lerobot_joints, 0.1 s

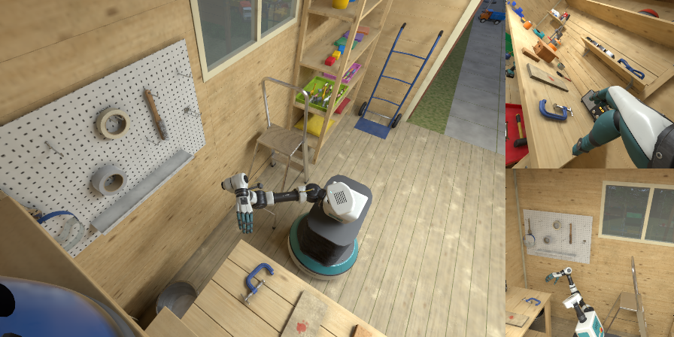R joints 103 50 73 -91 95 144, 598 -341 173, 51 34 -79, 50 63 59, 94, tips 15 -8 124, 21 101 126, 4 102 126, -13 103 122, -28 101 104. Torso joints 32. Camera 1028 -17 1239, -53 -36 -77, -57 82 0
{"j1.pos": 103.2, "j2.pos": 49.9, "j3.pos": 73.1, "j4.pos": -91.2, "j5.pos": 95.4, "j6.pos": 144.0, "grip.pos": 98, "thumb_x.pos": 14.8, "thumb_y.pos": -7.9, "thumb_z.pos": 124.3, "index_x.pos": 21.1, "index_y.pos": 101.5, "index_z.pos": 125.6, "middle_x.pos": 4.0, "middle_y.pos": 101.7, "middle_z.pos": 125.5, "ring_x.pos": -12.5, "ring_y.pos": 102.6, "ring_z.pos": 121.7, "little_x.pos": -28.2, "little_y.pos": 101.3, "little_z.pos": 104.0, "t1.pos": 31.7}

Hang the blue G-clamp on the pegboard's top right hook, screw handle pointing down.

{"j1.pos": 107.9, "j2.pos": 40.1, "j3.pos": 65.0, "j4.pos": -101.0, "j5.pos": 99.4, "j6.pos": 138.3, "grip.pos": 98, "thumb_x.pos": 15.0, "thumb_y.pos": -8.1, "thumb_z.pos": 124.4, "index_x.pos": 21.1, "index_y.pos": 101.1, "index_z.pos": 125.8, "middle_x.pos": 3.9, "middle_y.pos": 101.5, "middle_z.pos": 125.4, "ring_x.pos": -12.6, "ring_y.pos": 102.7, "ring_z.pos": 121.6, "little_x.pos": -28.2, "little_y.pos": 101.4, "little_z.pos": 104.2, "t1.pos": 31.7}
